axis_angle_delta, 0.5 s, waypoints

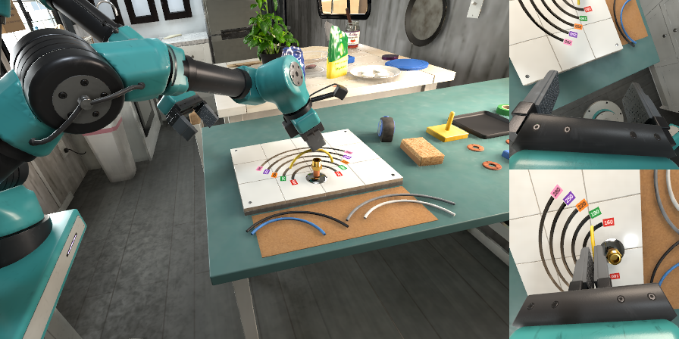R 835 51 988, 44 -2 -90, -5 -100 0, 5. L 566 144 1049, 51 -46 -73, -56 -82 12, 94. Camera 572 -525 1327, 14 83 -54, 97 -23 -10

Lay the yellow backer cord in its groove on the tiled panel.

right position: 0.1 1.5 -2.9; gripper: 0.7
left position: 0.0 0.0 0.0
